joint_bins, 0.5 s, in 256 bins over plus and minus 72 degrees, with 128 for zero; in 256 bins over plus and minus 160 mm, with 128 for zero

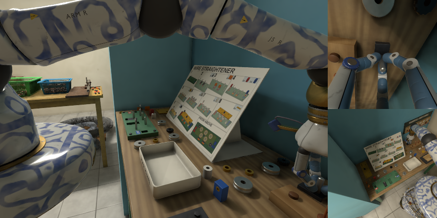R joints 6 68 -31 51 31 59 -13, 689 -213 28, 13 -7 -99, 94 -31 15, 5, tips 0 -11 147, 8 5 147, -10 6 147. Torso joints 534. Base. Camera 281 -360 280, 32 90 -29, 94 -33 1

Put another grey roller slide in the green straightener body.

124 112 127 144 125 129 126 0 128 128 128 128 128 128 128 128 128 128 128 128 128
